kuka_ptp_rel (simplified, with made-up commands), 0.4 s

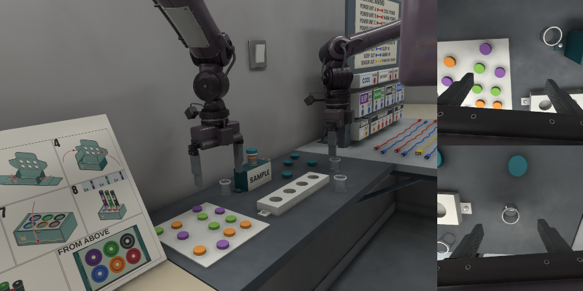R joints 76 64 -94 115 -77 -13 132, 388 -266 74, 0 0 -100, 15 -99 0, 83. L joints 97 28 -116 93 -67 5 147, 493 131 91, 0 0 -100, -13 -99 0, 110. Torso joints 782. Base. Camera -10 601 324, 71 -67 -23, -70 -71 -9

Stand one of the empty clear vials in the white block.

R: PTP_REL {A1 -0.93, A2 -1.43, A3 -0.92, A4 -2.70, A5 1.83, A6 -0.86, A7 -1.51}
R: GRIP(39.7)
L: PTP_REL {A1 -0.03, A2 0.03, A3 -0.01, A4 0.05, A5 0.03, A6 -0.06, A7 0.01}
